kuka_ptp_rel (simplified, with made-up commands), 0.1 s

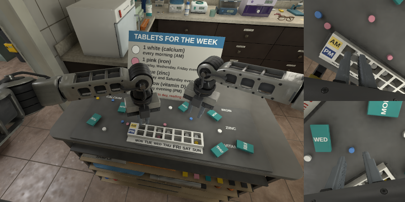R joints 77 23 -93 78 -100 80 -99, 496 -91 64, -1 0 -100, -41 -91 0, 31. L joints 64 32 -79 102 -113 91 -88, 414 103 67, 1 0 -100, 41 -91 0, 15. Torso joints 416. Base. Camera 118 16 509, 67 13 -73, 18 -98 0

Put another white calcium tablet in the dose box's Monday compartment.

R: PTP_REL {A1 -0.11, A2 -0.28, A3 -0.06, A4 -0.42, A5 -0.06, A6 -0.13, A7 -0.12}
L: PTP_REL {A1 -0.16, A2 0.40, A3 -0.07, A4 0.36, A5 -0.10, A6 -0.18, A7 0.00}
L: GRIP(9.8)
